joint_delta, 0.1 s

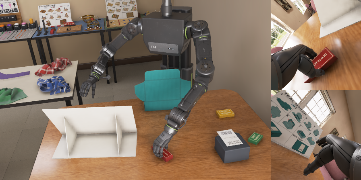R joints -7 52 -10 116 9 -27 43, 527 -304 901, 57 8 -82, 81 11 57, 81, tips 13 -10 103, 17 89 104, 3 90 105, -11 90 102, -23 86 87. L joints 61 25 -79 40 90 -34 -27, 671 206 765, 1 1 -100, -85 53 0, 36, tips 14 -11 104, 19 -59 106, 3 -59 105, -11 -59 102, -23 -58 92. Torso joints 733. Base. Camera 1608 639 1666, -76 -44 -47, -47 88 -8

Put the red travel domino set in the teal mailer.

R499501501501501500501500t500500500r500500500l499503499 L532544470587467485584485t501463488i498522493m500509497r501505499l500502500 B500500500
